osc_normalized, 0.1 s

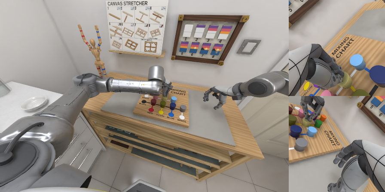R 630 -224 117, 2 1 -100, 82 57 3, 50, tips 13 18 134, 26 84 135, 7 84 135, -11 43 71. L 666 44 83, 3 -1 -100, -94 35 -3, 0, tips 18 -46 133, 26 -55 135, 6 -53 134, -11 -46 61. Base. Camera 133 24 531, 71 22 -67, 30 -95 0

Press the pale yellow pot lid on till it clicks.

[0.000, 0.000, 0.000, 0.000, 0.000, 0.000, 0.03, 0.000, 0.000, 0.000, 0.000, 0.000, 0.000, 0.000, 0.000, 0.000, 0.000, 0.000, 0.000, 0.000, 0.000, 0.000, 0.000, 0.000, 0.000, 1.00, 0.003, -0.006, -0.003, 0.000, 0.000, 0.000, 0.000, 0.000, 0.000, 0.000, 0.000, 0.000, 0.000, 0.000, 0.000]
